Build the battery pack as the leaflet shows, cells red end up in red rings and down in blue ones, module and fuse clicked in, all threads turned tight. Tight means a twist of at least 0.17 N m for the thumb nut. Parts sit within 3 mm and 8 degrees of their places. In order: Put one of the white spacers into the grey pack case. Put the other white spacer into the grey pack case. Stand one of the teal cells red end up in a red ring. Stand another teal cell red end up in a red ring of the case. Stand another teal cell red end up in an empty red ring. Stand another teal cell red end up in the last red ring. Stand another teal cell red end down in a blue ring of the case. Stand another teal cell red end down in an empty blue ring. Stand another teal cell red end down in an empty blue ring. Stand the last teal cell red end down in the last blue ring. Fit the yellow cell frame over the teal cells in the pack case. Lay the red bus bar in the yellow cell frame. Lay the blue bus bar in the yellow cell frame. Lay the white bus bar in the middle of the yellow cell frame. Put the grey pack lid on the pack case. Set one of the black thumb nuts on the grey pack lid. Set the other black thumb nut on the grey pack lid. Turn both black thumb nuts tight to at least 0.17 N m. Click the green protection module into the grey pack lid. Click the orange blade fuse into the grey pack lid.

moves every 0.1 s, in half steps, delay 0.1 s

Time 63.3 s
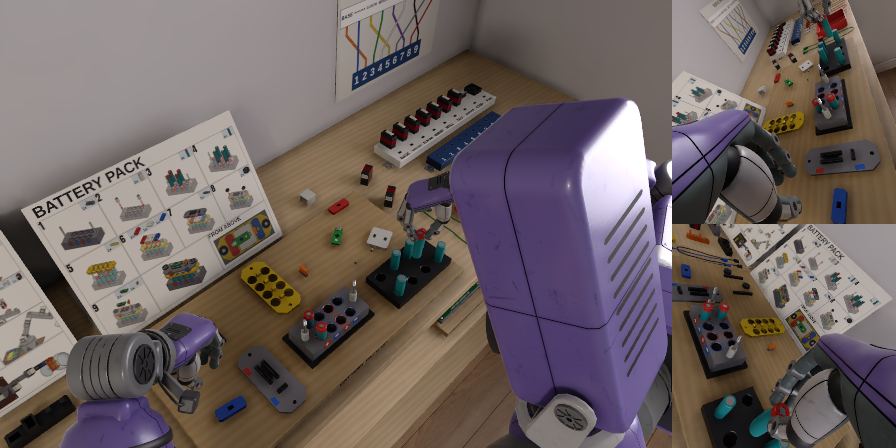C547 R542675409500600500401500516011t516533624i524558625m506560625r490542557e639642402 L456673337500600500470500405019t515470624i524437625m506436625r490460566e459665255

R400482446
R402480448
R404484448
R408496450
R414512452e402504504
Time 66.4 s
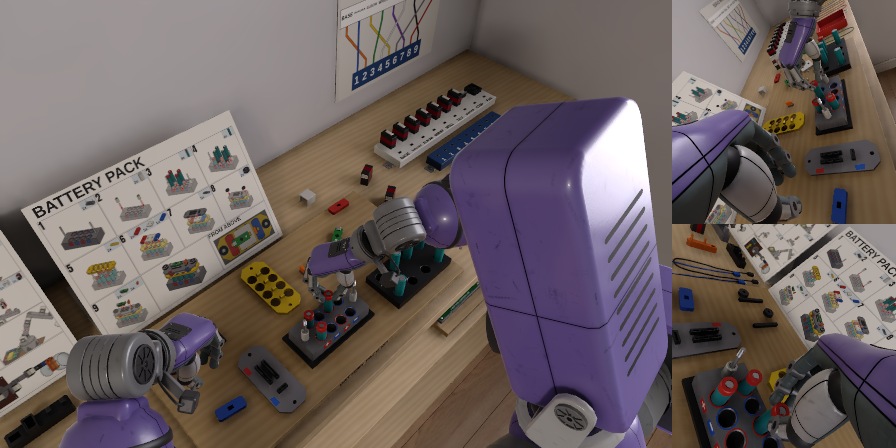C547 R502694386499600501401499516010t516534624i525558625m506560625r490543556e595656410 L456673337500600500470500405019t515470624i524437625m506436625r490460566e459665255

R500512500
R500512500
R500512500t501508498i499496499m500496498
R500508500t500503499i499498499m500499499
R500504500t500499500i500501500m500501500
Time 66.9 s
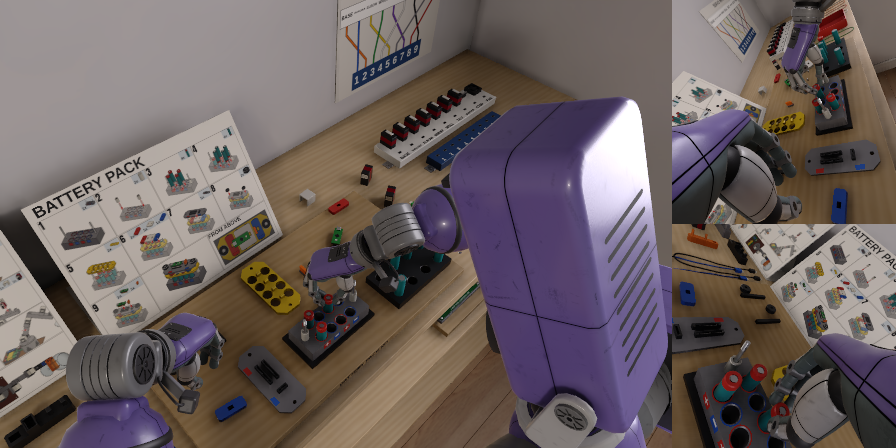C547 R502697386500600501401499516011t516533624i524558625m507560625r490543556e595657410 L456673337500600500470500405019t515470624i524437625m506436625r490460566e459665255

Rt500499500i500501500m500501500
Rt500498500i500502500m500502500
Rt500498500i500503500m500503500
Rt500498500
Rt500499500i500504500r500499503
R500498500r500498506
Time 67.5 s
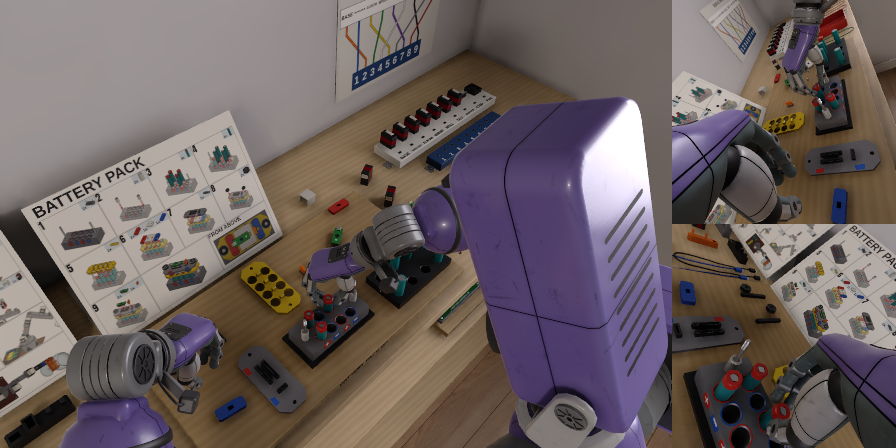C547 R502697386500600501401499516018t515530624i525562625m506564625r490543556e595657410 L456673337500600500470500405019t515470624i524437625m506436625r490460566e459665255

R500486500r500497507
R502468502t500497500i499503500m500502500r500499505e498480504
R508444508m500503500r500500504e506466508
R520432518t500497500e518460508
R542442538i500501500
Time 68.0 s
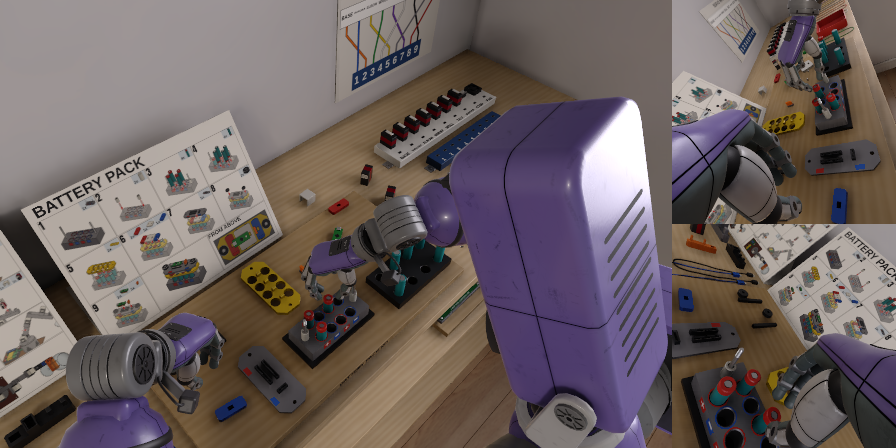C547 R503689387499600501401499516024t515527624i524567625m507566625r490541565e597651411 L456673337500600500470500405019t515470624i524437625m506436625r490460566e459665255

R562462556
R578486570498500500500
R584502574
R586510574
R586510576
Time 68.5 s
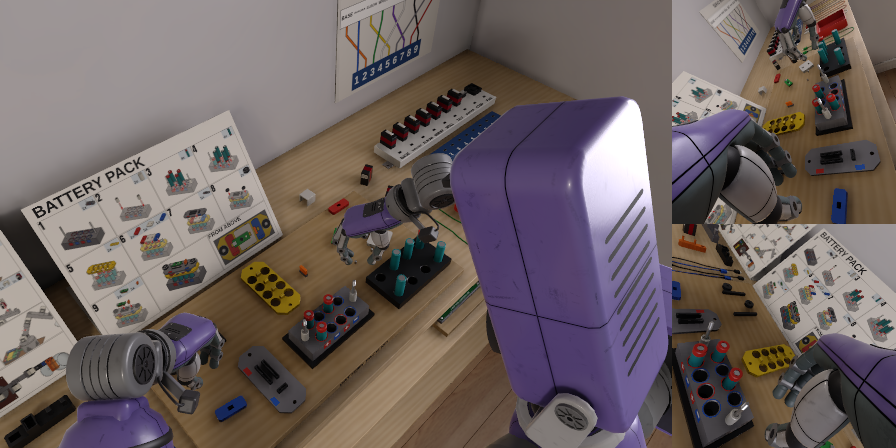C547 R520683403499600501401499516026t515527624i524567625m507567625r490541566e620648409 L456673337500600500470500405019t515470624i524437625m506436625r490460566e459665255

R584510574
R582510574
R580510570498500498500
R576510566
R560508552
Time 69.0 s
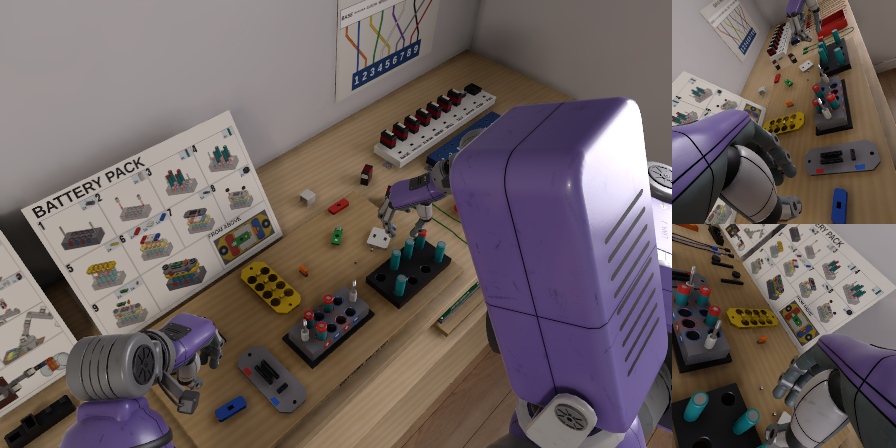C547 R542685422499600500401499516026t515527624i524567625m507567625r490541566e639644402 L456673337500600500470500405019t515470624i524437625m506436625r490460566e459665255

R546506542
R528502526
R518502518
R510502508
hold
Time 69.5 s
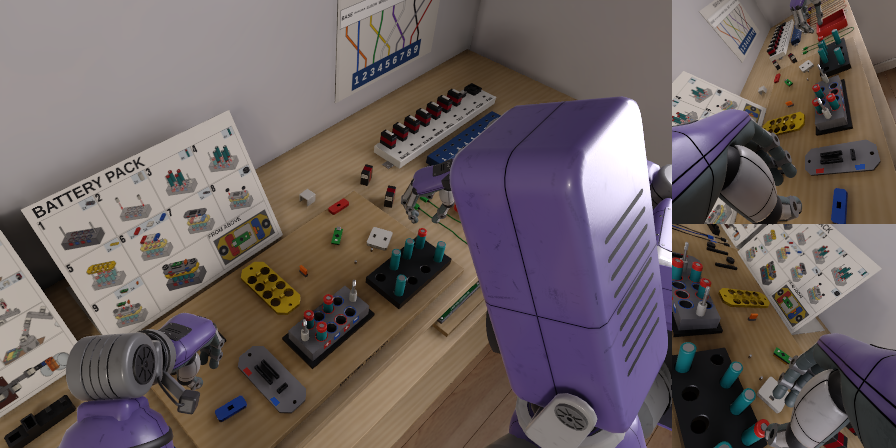C547 R551686431500600500401500516026t515526624i524567625m507567625r490541566e643643400 L456673337500600500470500405019t515470624i524437625m506436625r490460566e459665255

hold
hold
R498514500
R498530500
R500542500
R500546500t500503500i500497500m500497500
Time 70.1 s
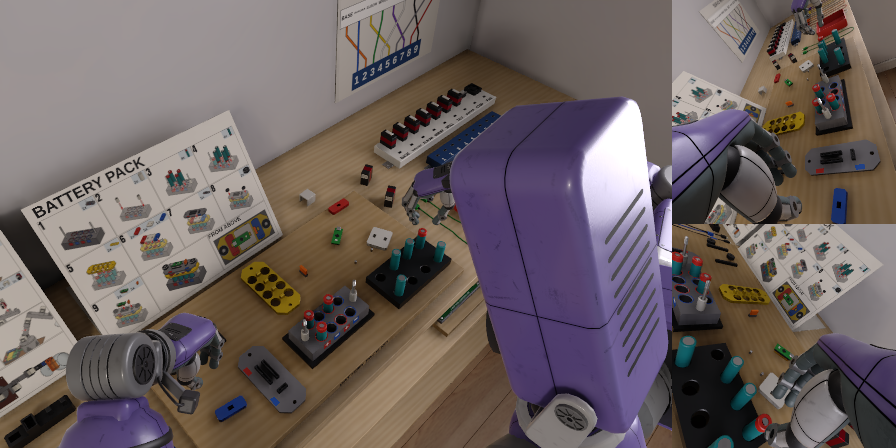C547 R551689431500600500401500516026t515526624i524567625m507567625r490541566e643643400 L456673337500600500470500405019t515470624i524437625m506436625r490460566e459665255

R500536500t500505500i500495500m500495500
R500526500i500495500m500495500
R500512500t500504500i500495500m500495500
R500508500t500504500i500495500m500495500
Rt500504500i500494500m500495500
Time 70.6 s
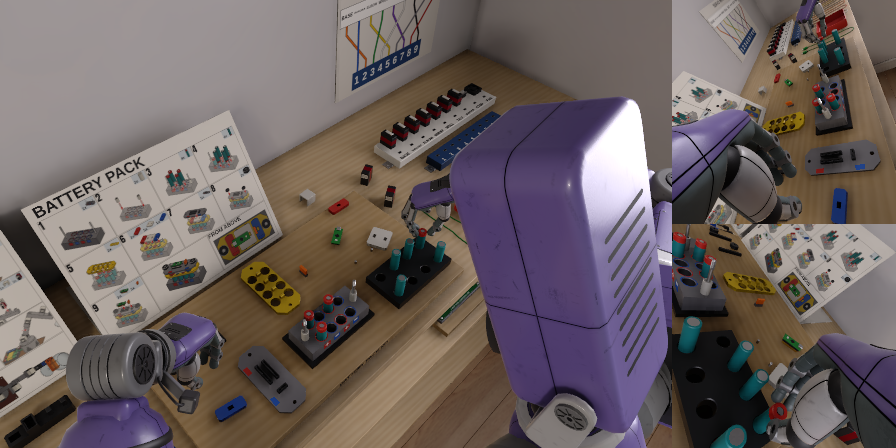C547 R551697431500600500401500516015t515531624i524562626m506561625r490541566e643645400 L456673337500600500470500405019t515470624i524437625m506436625r490460566e459665255

Rt500501499i500499499m500499499
Rt500506498i499498499m500498499r500500499
Rt501511497i499496498m499497498r500500497
Rt501512497i499495498m499495498
Ri499494498r500500497
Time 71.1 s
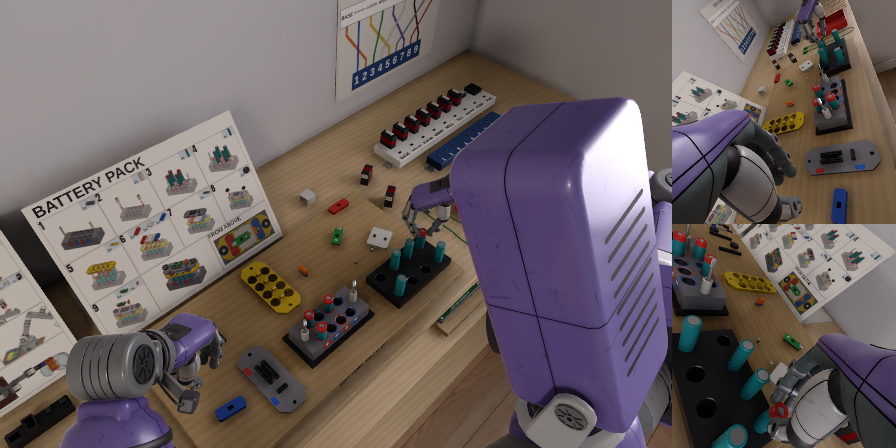C547 R551698431500600500401500516011t515533624i524560625m506559625r490541564e643645400 L456673337500600500470500405019t515470624i524437625m506436625r490460566e459665255

R500498500i499493498m500494498r500500497
R500484500
R500466500m500495498r500501497
R498434498500496500500
R492412492500490500500e494484506
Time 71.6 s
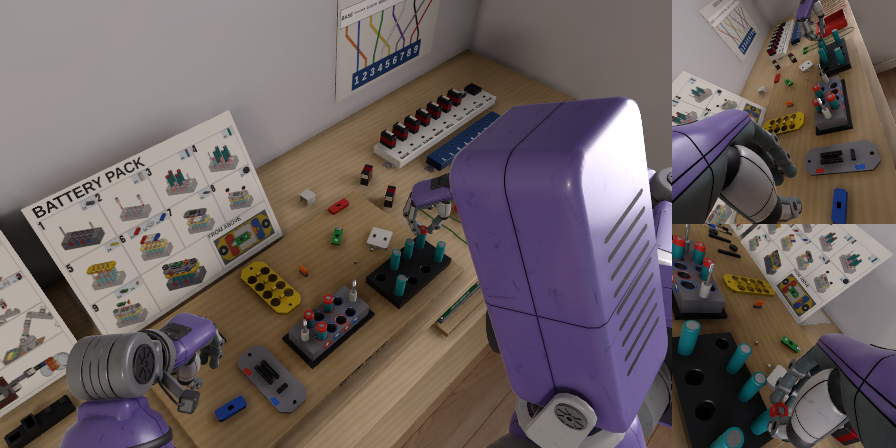C547 R551694431500600500401500516010t515533624i524559625m506559625r490541560e643644400 L456673337500600500470500405019t515470624i524437625m506436625r490460566e459665255

R474404472500486500500r500501497e480484514
R458418452500484500500
R440444432500484500500
R428468420500484500500
R424484414498484500500
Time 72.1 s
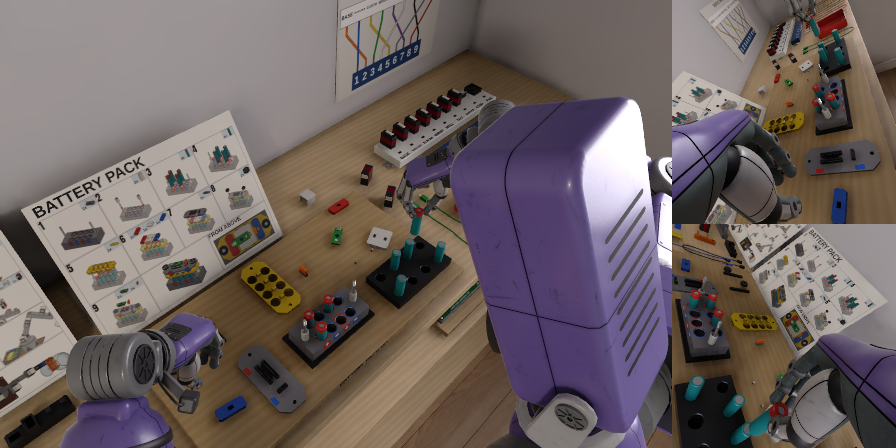C547 R541673419500600500400500503010t515533624i524559625m506559625r490543556e634642405 L456673337500600500470500405019t515470624i524437625m506436625r490460566e459665255

R424490414498484500500
R424492414500484500500e426502526
R424490414500482500500
R422492410500482500500
R424500414500484500500
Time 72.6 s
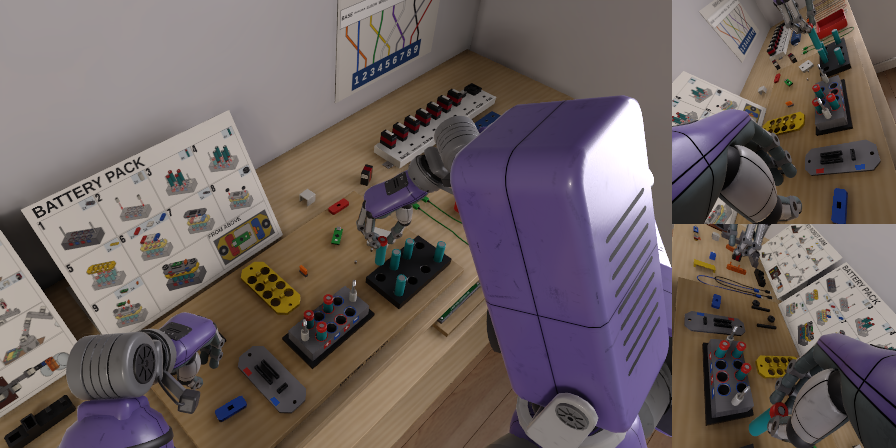C547 R523671399500600500401500490010t515533624i524559625m506559625r490543556e618643410 L456673337500600500470500405019t515470624i524437625m506436625r490460566e459665255

R432520424500484502500
R446542440498486502500e440518502
R468560462498488500500
R486562482500492502500
R496552496500496502500
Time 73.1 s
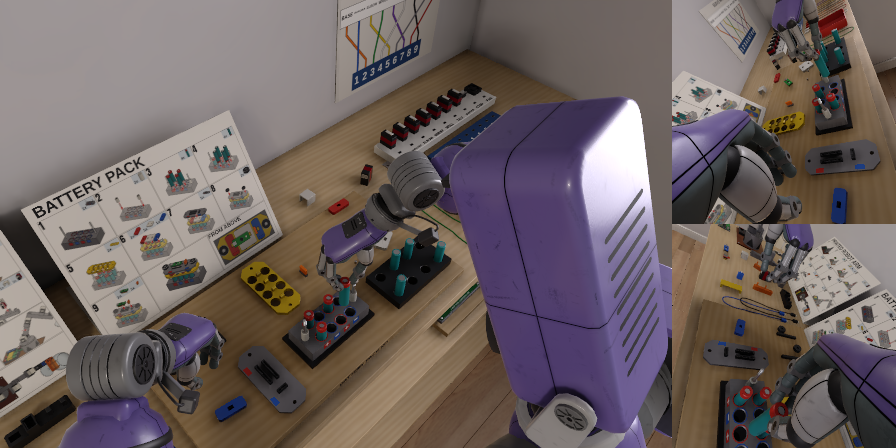C547 R508678381501600500403500476010t515533624i524559625m506559625r490543556e599647412 L456673337500600500470500405019t515470624i524437625m506436625r490460566e459665255

R500534500
R500522500
R500516500
hold
hold
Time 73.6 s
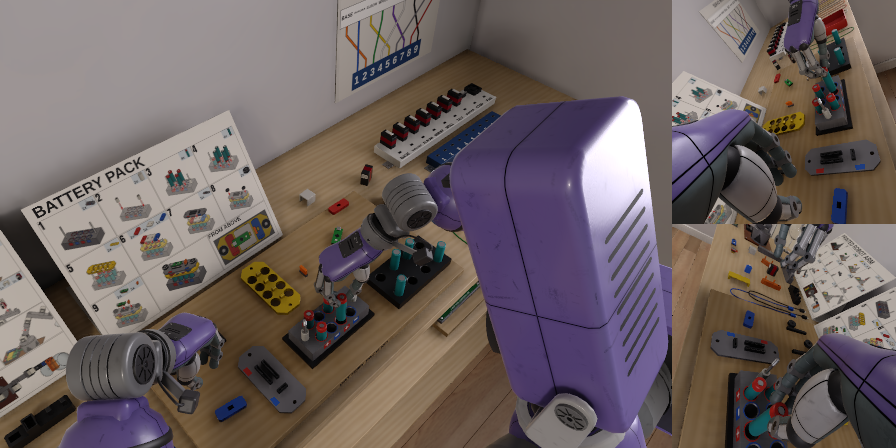C547 R508687380500600500403500475010t515533624i524559625m506559625r490543556e600652411 L456673337500600500470500405019t515470624i524437625m506436625r490460566e459665255

hold
R500502500
R500506500502500500500
R502510500
R502510498
R500510500
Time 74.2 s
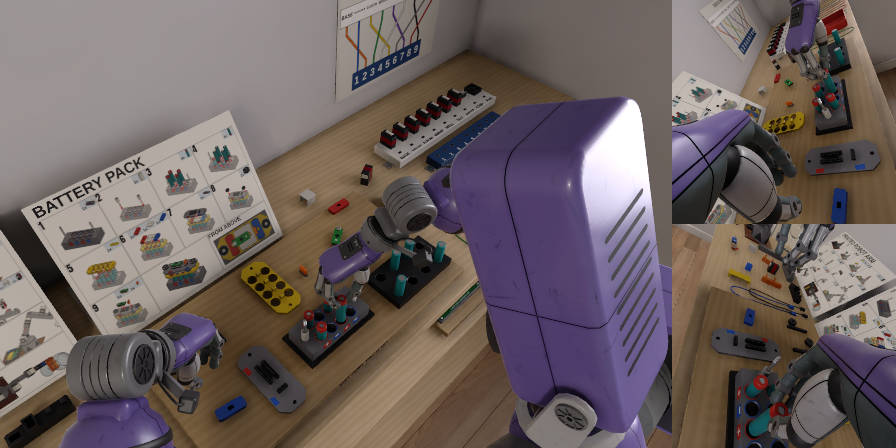C547 R508688380500600500403500475010t515533624i524559625m506559625r490543556e600652411 L456673337500600500470500405019t515470624i524437625m506436625r490460566e459665255

R500508500
R500508500
R500510500
R500512500
R500512500
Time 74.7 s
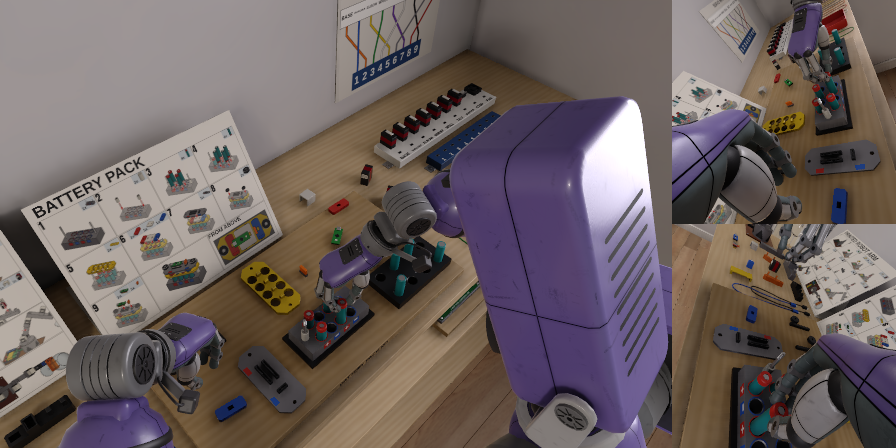C547 R508691380500600500403500475010t515533624i524559625m506559625r490543556e601654411 L456673337500600500470500405019t515470624i524437625m506436625r490460566e459665255

R500512500
R500512500
R500510500
R500510500
R500512500
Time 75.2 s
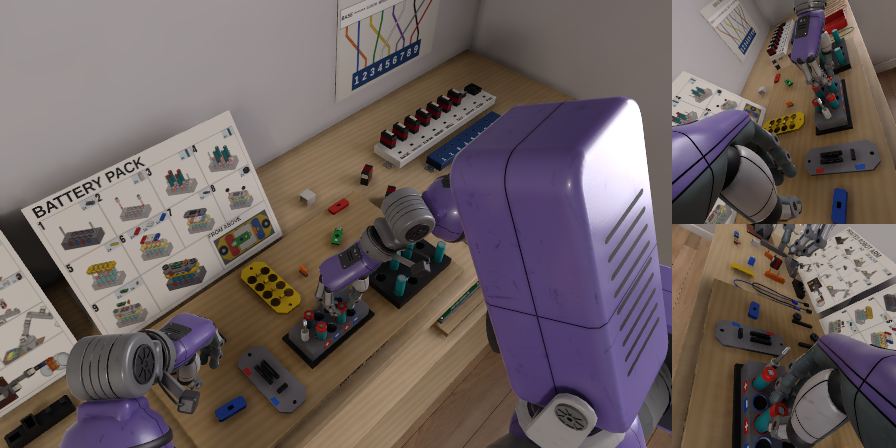C547 R508694380500600500403500475010t515533624i524559625m506559625r490543556e601655410 L456673337500600500470500405019t515470624i524437625m506436625r490460566e459665255

R500512500
R500510500t500505499i499497499m500498499
R500506500t500499500i500499500m500499500
R500504500i500501500m500501500
Rt500499500i500502500m500502500
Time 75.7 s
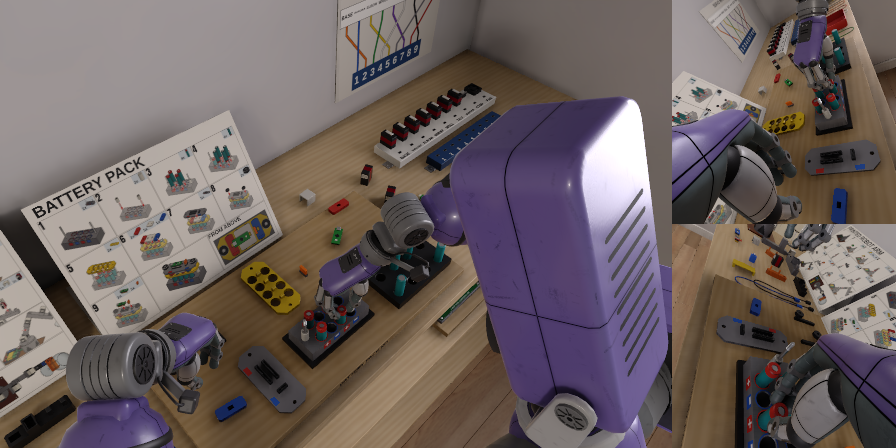C547 R508696380500600500403500475012t515532624i524560626m506559625r490543556e601656410 L456673337500600500470500405019t515470624i524437625m506436625r490460566e459665255

Rt500499500i500503500m500503500
Rt500498500i500503500m500503500
hold
R500494500i500502500m500502500r500499503
R500482500r500499505
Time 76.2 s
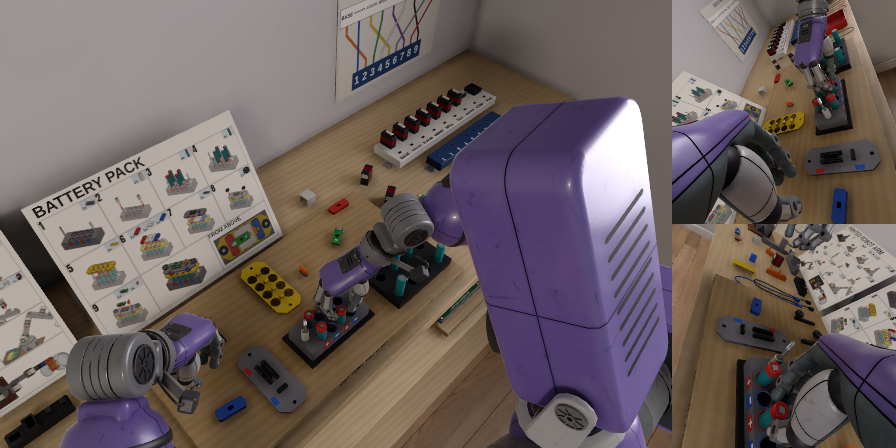C547 R508697380500600500403500475018t515530624i524563626m506563625r490543556e601656410 L456673337500600500470500405019t515470624i524437625m506436625r490460566e459665255

R504464502500502500500t500497500i499504500m500504500r500499505
R510446506500506500500r500499506
R528444518500508500500r500499505e530464506
R550456532500512500500
R568478544500514500500
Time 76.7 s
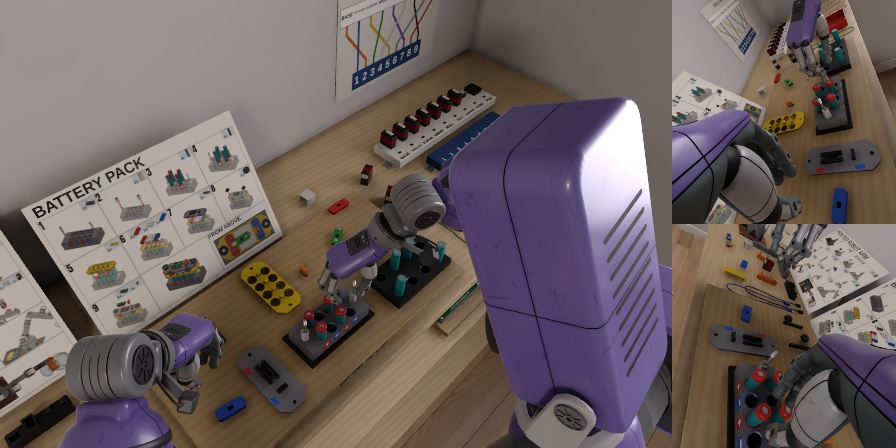C547 R513685384499600501402500480025t515527624i523567626m506567625r490540565e607650411 L456673337500600500470500405019t515470624i524437625m506436625r490460566e459665255

R580494552498514500500r500500501
R580506552498514498500
R574510546500512498500
R562508538500510498500
R546506530500508500500
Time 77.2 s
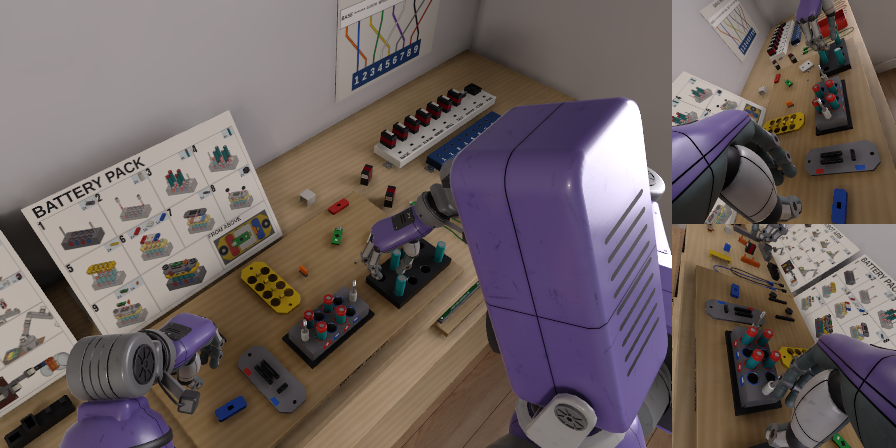C547 R531685395500600500400500491025t515527624i523568626m506567625r490540566e626647407 L456673337500600500470500405019t515470624i524437625m506436625r490460566e459665255

R532504522500506500500
R520504514
R512502508500502498500
hold
hold
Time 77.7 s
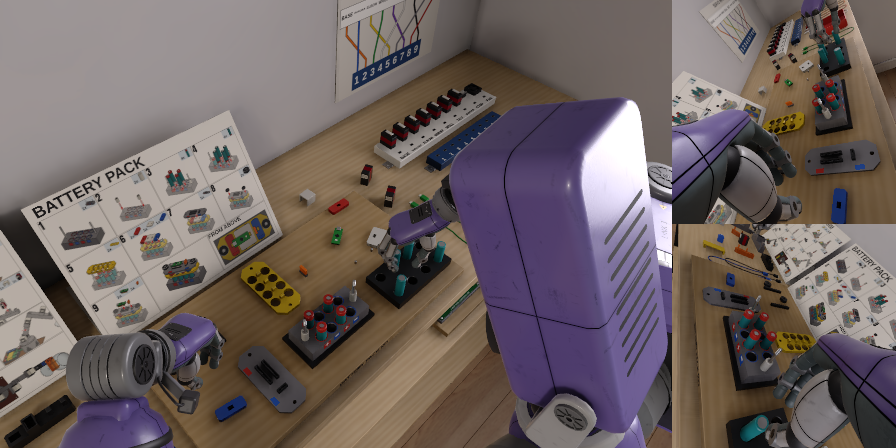C547 R537686400500600500400500495025t515527624i523568626m506567625r490540566e635645404 L456673337500600500470500405019t515470624i524437625m506436625r490460566e459665255

hold
R500514500
R500530500
R500544498
R498546498t500503500i500497500m500497500
R498538498t500505500i500495500m500495500
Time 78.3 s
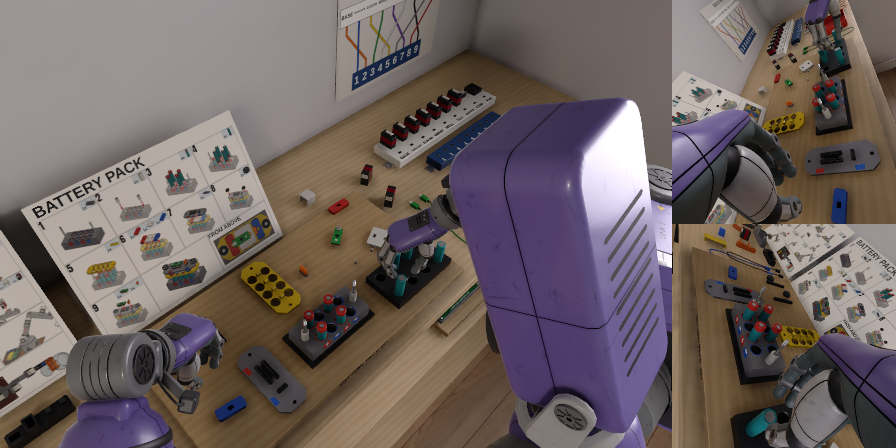C547 R537693400501600500400501495025t515527624i523567626m506567625r490540566e635646404 L456673337500600500470500405019t515470624i524437625m506436625r490460566e459665255

R500524500t500505500i500494500m500495500
R500512500t500504500i500494500m500495500
R500506500t500504500i500494500m500495500
Rt500502500i500496500m500495500
Ri500498499m500499499
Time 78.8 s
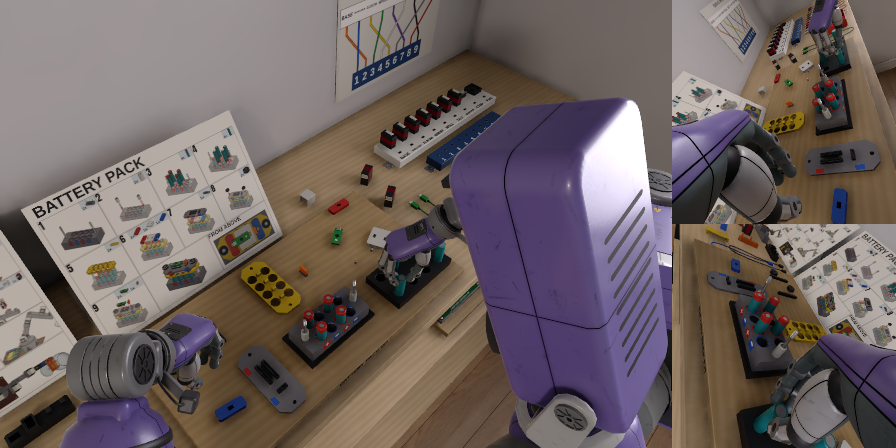C547 R537697400500600500400500495012t515532625i524559626m506559626r490540566e635648404 L456673337500600500470500405019t515470624i524437625m506436625r490460566e459665255

Rt501507498i499497499m500498499r500500499
Rt501512496i499495498m500497498r500500497
Rt501513496i499494498m500495498
Rt501511497i499493498r500500497
R500498500r500500497
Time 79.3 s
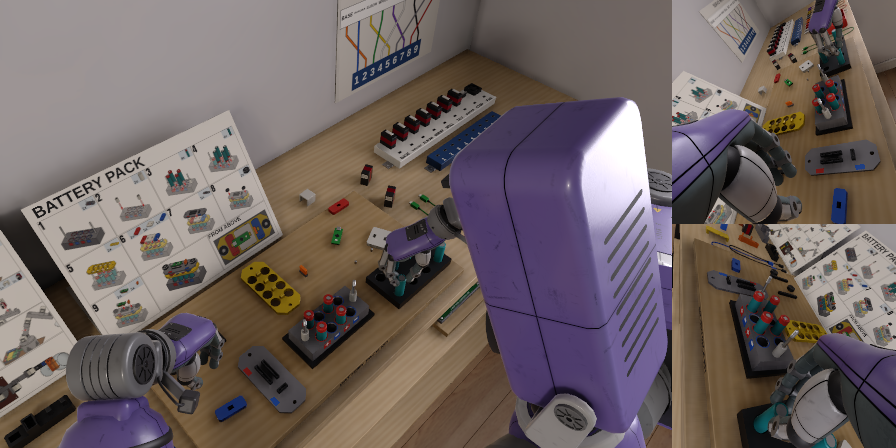C547 R537697400500600500400500495011t515534624i524559626m506559625r490540563e635648403 L456673337500600500470500405019t515470624i524437625m506436625r490460566e459665255

R500486500
R500470500500502500500r500500497
R496442500500510502500
R490420496500520500500r500501497e490476508
R474408488500530500500
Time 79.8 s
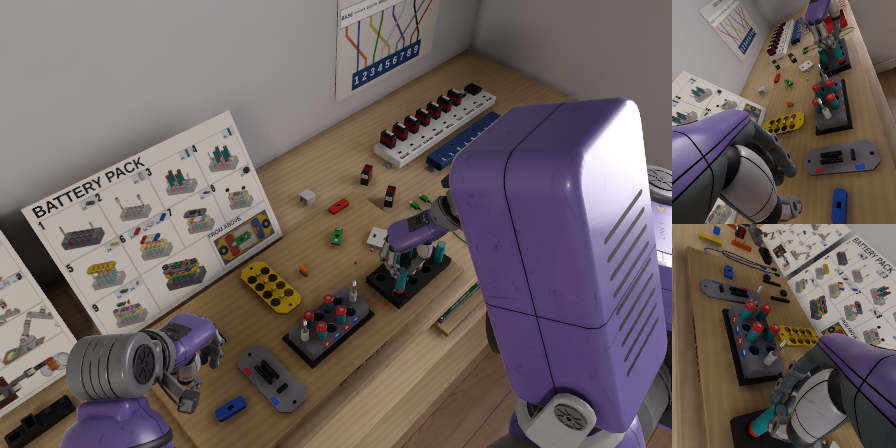C547 R536686399500600500400500502011t515533624i524559626m506559625r490541559e634645404 L456673337500600500470500405019t515470624i524437625m506436625r490460566e459665255

R454414480500536500500
R432430472500538500500r500501498
R418444466500538500500
R410456462500538500500
R408464460500538500500e362478516
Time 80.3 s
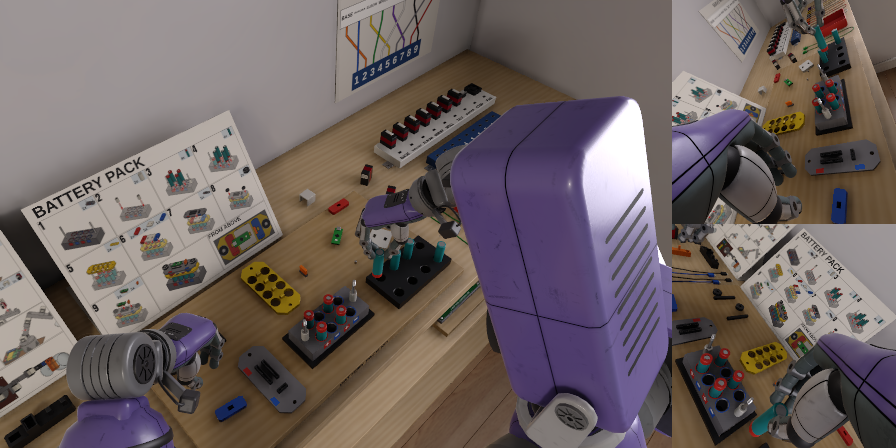C547 R519669392500600500406500535011t515533624i524559626m506559625r490542556e609643412 L456673337500600500470500405019t515470624i524437625m506436625r490460566e459665255

R408472458500536500500
R410482460500536500500
R424512466500534500500
R446544476502532500500
R470570488502528500500
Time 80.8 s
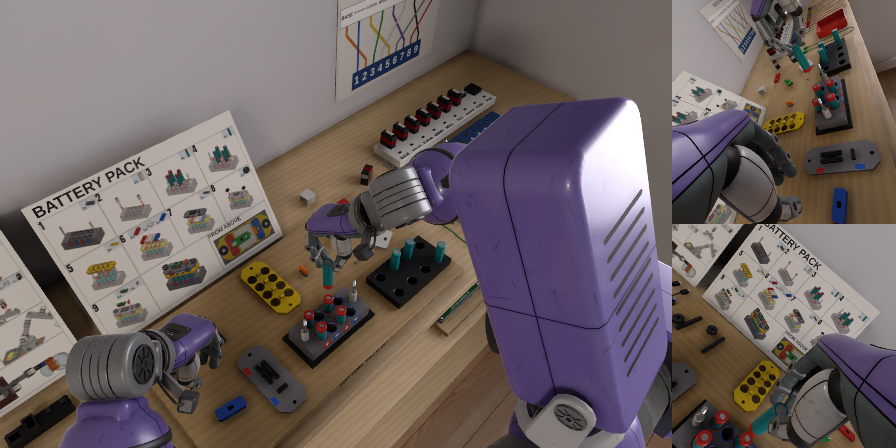C547 R499669382501600500422501562011t515533624i524559626m506559625r490542556e579640409 L456673337500600500470500405019t515470624i524437625m506436625r490460566e459665255

R486580494500524500500e476534492
R498570498500516500500
R500550500
R500532500
R500522500
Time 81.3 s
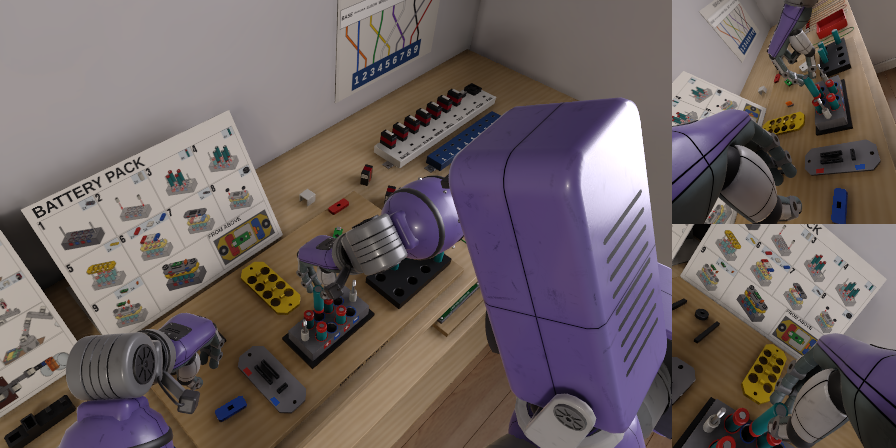C547 R497685382501600500430501571011t515533624i524559626m506559625r490542556e575647408 L456673337500600500470500405019t515470624i524437625m506436625r490460566e459665255

R502514500
R502510500
R500506500
hold
hold
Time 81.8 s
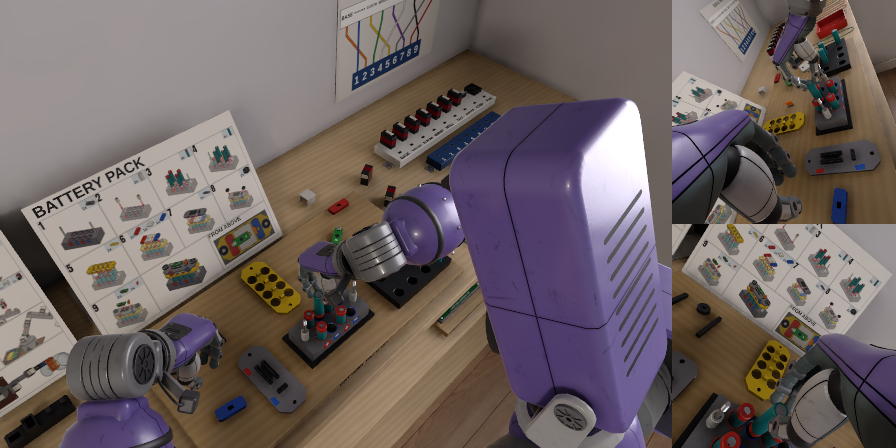C547 R497687382501600500430501571011t515533624i524559626m506559625r490542556e576649408 L456673337500600500470500405019t515470624i524437625m506436625r490460566e459665255

hold
R500502500500500502500
R502506500500500504500
R502508500500500504500t502511496r500501500
R502508500
R500508500
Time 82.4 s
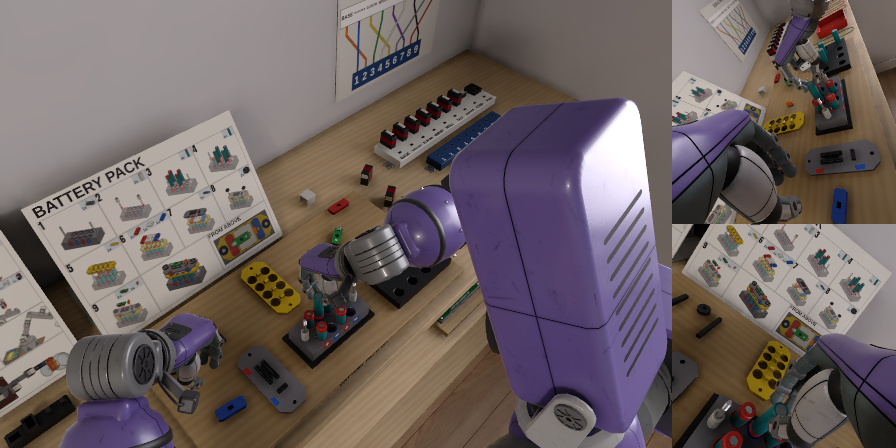C547 R497689382499600500430499571010t515534624i524559626m506559625r490543556e577650408 L456673337500600500470500405019t515470624i524437625m506436625r490460566e459665255

R500508500
R500510500
R500512500
R500512500
R500512500
